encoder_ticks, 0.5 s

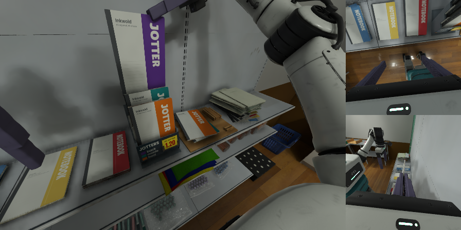R joints 123 33 -95 32 -16 103 -58, 532 -185 453, -1 92 -40, 100 -2 -7, 5. L joints 149 39 -109 107 -43 97 -117, 334 166 263, 0 0 -100, 0 -100 0, 128. Torso joints 392. Base. Head -28 36. Camera 148 -41 417, 71 -38 -59, -47 -88 0
3451,2426,965,2412,1864,3225,1386,5,3738,2495,804,3264,1563,3157,716,128,392,0,0,2048,1731,2460

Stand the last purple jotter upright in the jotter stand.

3374,2475,968,2502,1865,3181,1394,0,3738,2495,804,3265,1563,3157,716,128,392,0,0,2048,1732,2461
